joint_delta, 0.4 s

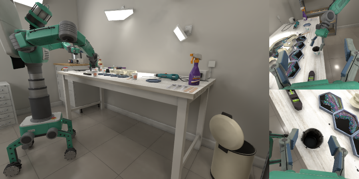R joints 104 39 60 107 -58 -20 146, 525 -73 872, 19 74 -65, 97 -25 0, 71. L joints 122 60 57 143 -6 17 106, 413 95 1053, 48 -86 -19, -87 -49 2, 116. Torso joints 235. Base. Camera 336 -1442 974, 41 88 -23, 91 -42 1

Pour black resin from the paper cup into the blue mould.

R465472484478498541481499 L500500500501500500500500
